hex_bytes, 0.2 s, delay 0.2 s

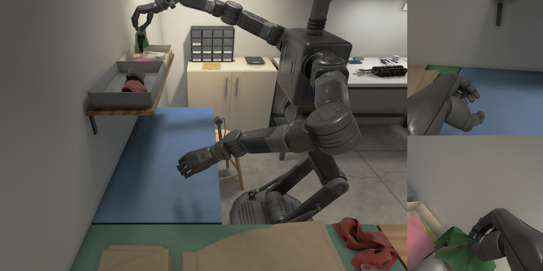R -315 238 1323, -43 90 -7, -84 -43 -34, 4, tips 15 39 123, 21 58 126, 4 58 125, -13 54 122, -28 55 109. L -59 606 725, -35 81 47, 88 12 45, 26, tips 15 -27 124, 21 -67 125, 4 -68 125, -13 -68 121, -28 -70 109. Base. Camera 1538, 0 55 84, 100 0 0

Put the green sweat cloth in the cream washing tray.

7E683D8937A280880AFFF800800800800800800800800800800800800800800800800800800800800800BB0800800800800800800800800800800800800800800800800800800
